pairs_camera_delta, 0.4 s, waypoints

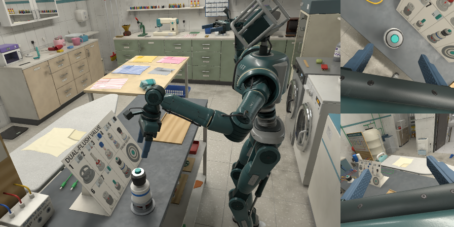R 228 -512 1487, -95 25 -21, -30 -45 84, 110. L -103 124 915, -25 89 38, -26 -44 86, 90. Base. Camera 817, -6 -89 -46

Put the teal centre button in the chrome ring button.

R: position x=-1 y=+0 z=+0 | L: position x=+3 y=-9 z=-3 rotation rx=+0.0 ry=+0.2 rz=+0.1 grip=+19 | base forward=+0 left=+0 turn_left=+0.0
